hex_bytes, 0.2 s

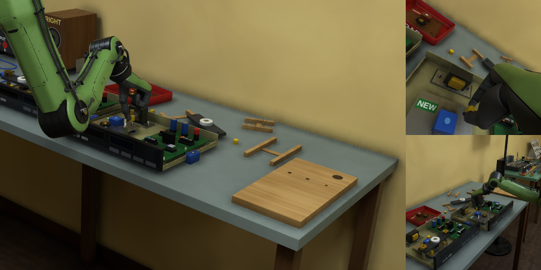R -139 635 1723, 0 100 0, 73 0 68, 2, tips 15 34 124, 16 57 126, 6 45 63, -10 42 56. Base. Camera 682, 3 37 93, 100 -8 0

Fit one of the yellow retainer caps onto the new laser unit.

7FD7FF82A800800800FFD800800800800800800800800800800800800800800800
